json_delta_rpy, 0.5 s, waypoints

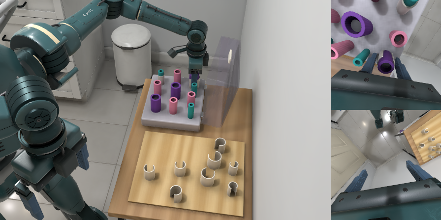R 404 -103 442, 0 0 -100, 0 100 0, 110. L 285 648 72, -1 0 -100, -47 88 0, 51. Base. Camera 765 -342 1040, -36 59 -72, 86 52 0

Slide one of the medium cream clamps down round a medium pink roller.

{"right": {"position": {"x": 0.0, "y": -0.2, "z": 0.0}}, "left": {"position": {"x": 0.4, "y": -0.3, "z": 27.9}, "rotation": {"roll": -0.2, "pitch": 0.3, "yaw": 0.0}}, "base": {"forward": -0.2, "left": 0.1, "turn_left": 0.0}}
